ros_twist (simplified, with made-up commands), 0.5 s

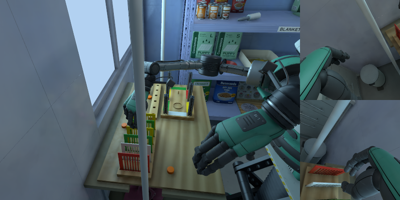R 590 -56 255, 2 3 -100, 41 91 4, 19, tips 15 30 124, 24 64 125, 6 63 125, -10 40 66, -21 39 60. L 349 199 418, 0 0 -100, -98 -18 0, 96, tips 15 12 123, 21 -106 124, 4 -106 125, -13 -107 122, -28 -104 102. Base. Camera 473 465 754, 11 -80 -59, -99 -12 -1

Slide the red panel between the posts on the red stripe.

right_twist: {linear: {x: 0.033, y: 0.108, z: -0.172}, angular: {x: 0.03, y: 0.01, z: 0.76}}
right_gripper: {position: 0.019}
right_thumb: {thumb_x: 0.000, thumb_y: 0.000, thumb_z: 0.000}
right_index: {index_x: 0.000, index_y: 0.000, index_z: 0.000}
right_middle: {middle_x: 0.000, middle_y: 0.000, middle_z: 0.000}
right_ring: {ring_x: 0.000, ring_y: 0.000, ring_z: 0.000}
right_little: {little_x: 0.000, little_y: 0.000, little_z: 0.000}
left_twist: {linear: {x: 0.000, y: 0.000, z: 0.000}, angular: {x: 0.00, y: 0.00, z: 0.00}}
left_gripper: {position: 0.096}
left_thumb: {thumb_x: 0.000, thumb_y: 0.000, thumb_z: 0.000}
left_index: {index_x: 0.000, index_y: 0.000, index_z: 0.000}
left_middle: {middle_x: 0.000, middle_y: 0.000, middle_z: 0.000}
left_ring: {ring_x: 0.000, ring_y: 0.000, ring_z: 0.000}
left_little: {little_x: 0.000, little_y: 0.000, little_z: 0.000}
cmd_vel: {linear: {x: 0.000, y: 0.000}, angular: {z: 0.000}}
